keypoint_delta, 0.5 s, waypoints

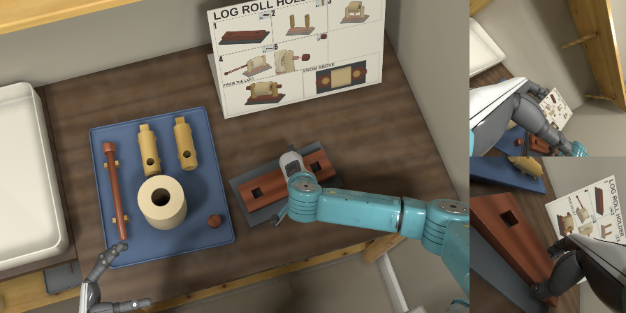R 162 1334 439, 35 93 15, -37 -1 93, 64, tips 16 7 125, 22 86 127, 5 87 126. L -186 1092 162, 86 -17 48, 47 -9 -88, 96, tips 15 12 123, 21 -106 124, 4 -106 125. Base. Camera 1370, 0 94 34, 100 0 0

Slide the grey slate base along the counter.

R492482499501500493499500503t500497500i500503500m500503500 L500500500
